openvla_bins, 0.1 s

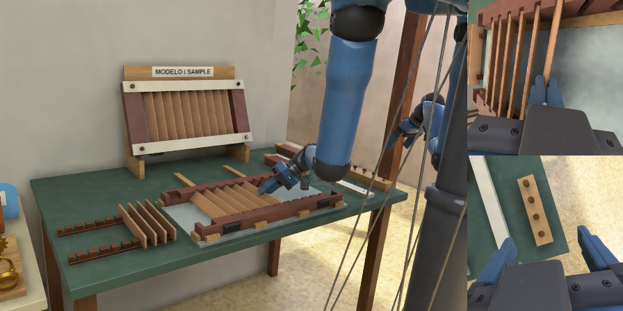R 655 -41 1522, -27 66 70, 90 -8 42, 94. L 105 131 1362, -78 61 12, 56 60 58, 6. Base. Camera 558, 5 -95 -30

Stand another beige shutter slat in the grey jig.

128 128 128 128 128 128 255 127 129 128 128 128 128 0 128 128 128
